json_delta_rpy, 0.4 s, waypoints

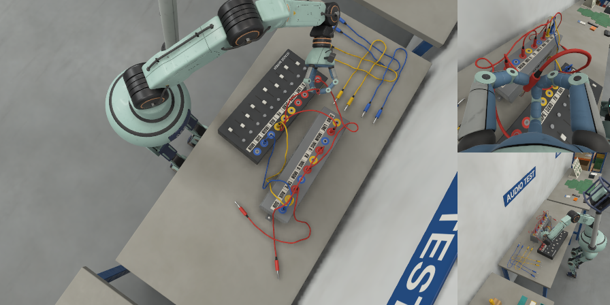R 450 302 1066, 45 -79 -41, -88 -34 -33, 8, tips 0 -16 130, 8 8 129, -4 8 129. Base. Camera 433 -218 2143, -11 17 -98, 84 54 0

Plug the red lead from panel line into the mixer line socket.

{"arm": {"position": {"x": -37.2, "y": 39.9, "z": -70.6}, "rotation": {"roll": -18.8, "pitch": 10.7, "yaw": 7.1}, "grip": 0.00, "thumb": {"thumb_x": 0.0, "thumb_y": 8.0, "thumb_z": -4.0}, "index": {"index_x": -6.0, "index_y": -7.0, "index_z": -6.0}, "middle": {"middle_x": 6.0, "middle_y": -9.0, "middle_z": -7.9}}}
